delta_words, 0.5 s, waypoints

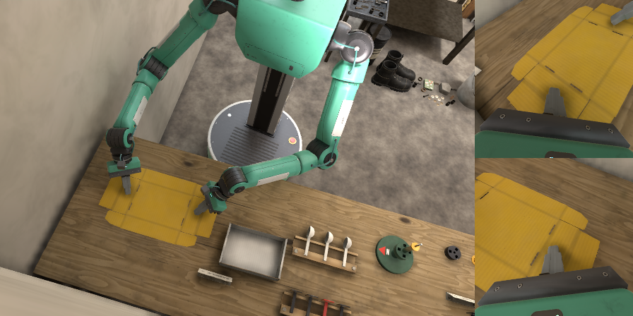R -295 1259 456, 8 75 -66, -92 -19 -33, 0. L -29 1259 383, -60 73 -33, -28 19 94, 0. Base. Camera 2097, 8 90 43, 100 -9 0

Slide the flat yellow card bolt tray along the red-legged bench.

R right 71 down 7 away 76 tipaway 1 ccw 17 open 1 L right 71 down 8 away 79 tipaway 1 cw 9 tipright 1 open 1 B500500500
